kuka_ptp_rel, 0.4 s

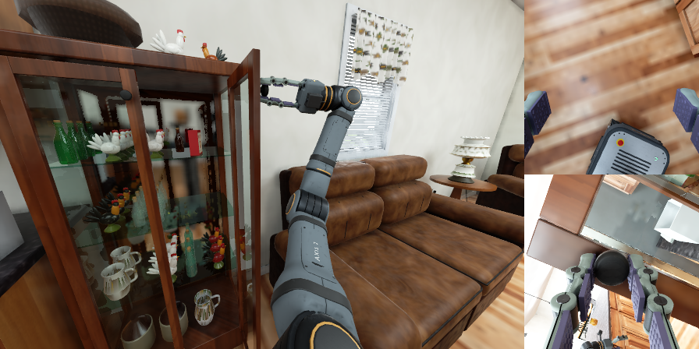R joints 111 78 66 100 -109 -128, 247 -559 1408, 88 47 10, 26 -30 -92, 29. L joints 32 127 134 113 -74 -116, 385 329 1060, 45 17 -87, 44 -89 6, 106. Torso joints 540. Camera 84 -89 1323, 33 -90 -27, -94 -35 0

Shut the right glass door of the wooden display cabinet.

R: PTP_REL {A1 -3.55, A2 -3.07, A3 3.84, A4 -0.84, A5 0.62, A6 2.15}
R: GRIP(23.1)
L: PTP_REL {A1 -0.18, A2 0.34, A3 -0.06, A4 0.18, A5 0.31, A6 -0.10}
